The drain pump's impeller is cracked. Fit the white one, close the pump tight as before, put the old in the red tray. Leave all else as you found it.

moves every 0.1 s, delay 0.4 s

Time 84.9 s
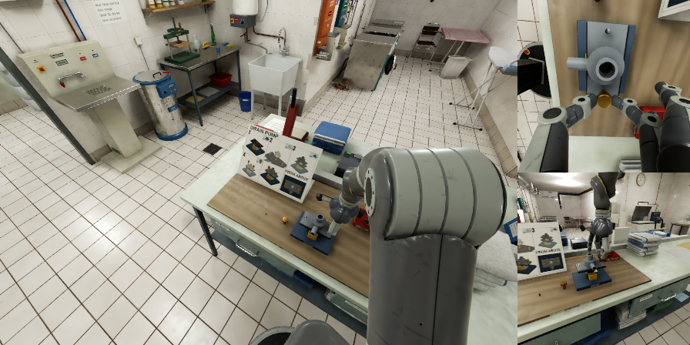C546 R577682350500600504552497585021t500477676i530595676m500521678r470595676e546544284

Rt500499500m500501500
Rt500498500m500502500
Rt500497500m500503500
Rt500496500m500503500
Rm500503500
Ri500510495m500501500r500510495
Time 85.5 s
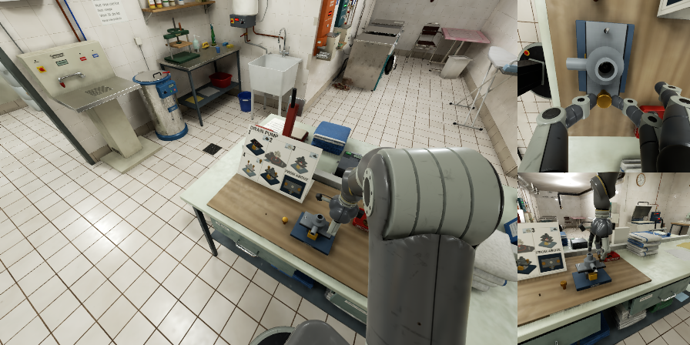C546 R576682350501600503552497585023t500476676i530595676m500522678r470595676e545545284

R500499499i500517491r500519490
R497498496498500501500i500517490r500523486e495500500
R495497491497500501500i500516489
R501498487497500500500i500513490
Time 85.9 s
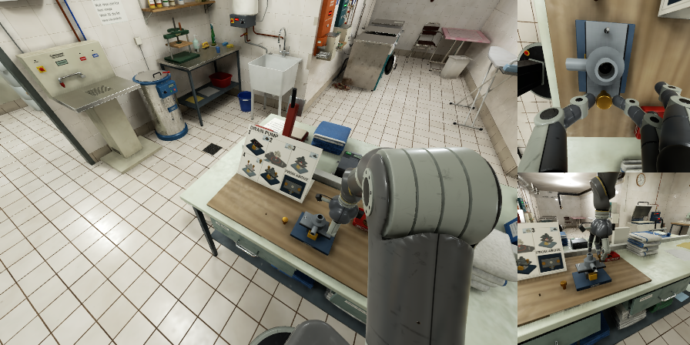C546 R576683350501600503552497585030t500473676i530595676m500526678r470595676e545545284

R510499486r500505496
R519500503m500492498
R519501522m500492498r500505496
R504501524i500502499m500497500r500505496
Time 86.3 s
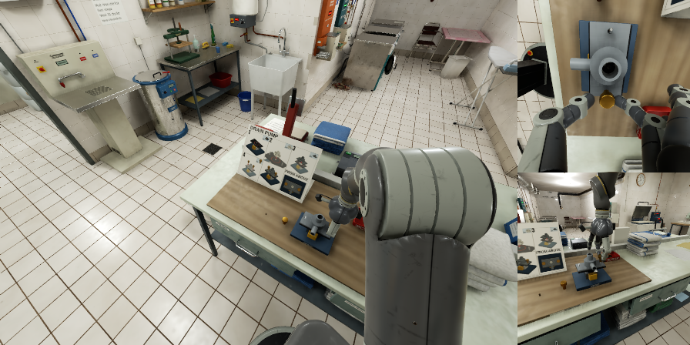C546 R575682348500600501552499585035t500472676i530613666m500530679r470616664e544545284

R486501514500500500500i500502499m500501500
R477499514i500501499m500501500r500503497
R477500517t500507499m500501500r500503497
R479501499t500509498i500500499
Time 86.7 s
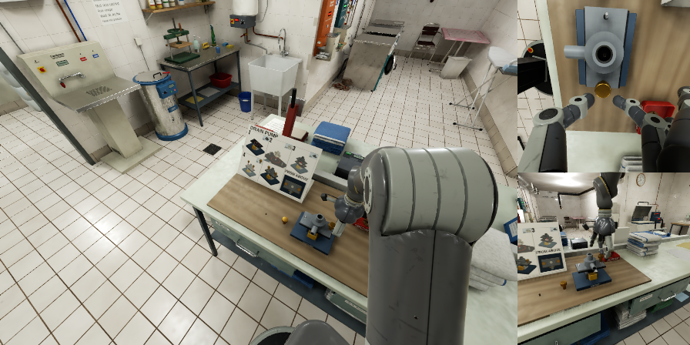C546 R582682351500600500553500585031t500472676i530622659m500526678r470620661e546547287

R481500474t500509498i500505496r500503497
R496498472t500503499i500505496r500504496
R513499485t500499500r500505496
R523502487
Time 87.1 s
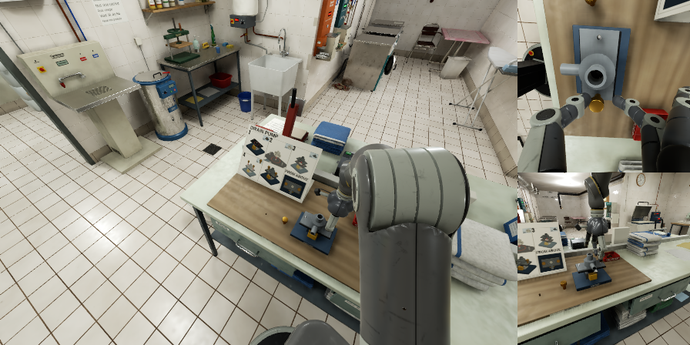C546 R575682356500600499552501585036t500467677i530621660m500526678r470621660e544548289

R523501484m500491498r500504497
R523500502m500488497r500500499
R520500527m500489497
R505502529m500498500r500500499
